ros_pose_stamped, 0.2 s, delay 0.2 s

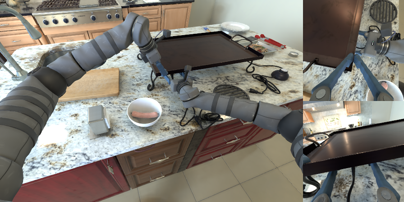R 761 -32 68, 94 30 -15, 31 -95 0, 86. L 662 17 131, 27 -42 -87, -90 -42 -8, 2. Camera 99 10 513, 69 8 -72, 12 -99 0
right_pose: {position: {x: 0.7612, y: -0.0319, z: 0.0677}, orientation: {x: -0.750, y: -0.119, z: -0.643, w: 0.100}}
right_gripper: {position: 0.0857}
left_pose: {position: {x: 0.6622, y: 0.0171, z: 0.1314}, orientation: {x: 0.809, y: -0.529, z: 0.233, w: 0.105}}
left_gripper: {position: 0.0020}

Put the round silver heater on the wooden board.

right_pose: {position: {x: 0.7857, y: -0.0240, z: 0.0694}, orientation: {x: -0.750, y: -0.119, z: -0.643, w: 0.100}}
right_gripper: {position: 0.0918}
left_pose: {position: {x: 0.6676, y: 0.0197, z: 0.1335}, orientation: {x: 0.810, y: -0.527, z: 0.239, w: 0.100}}
left_gripper: {position: 0.0002}
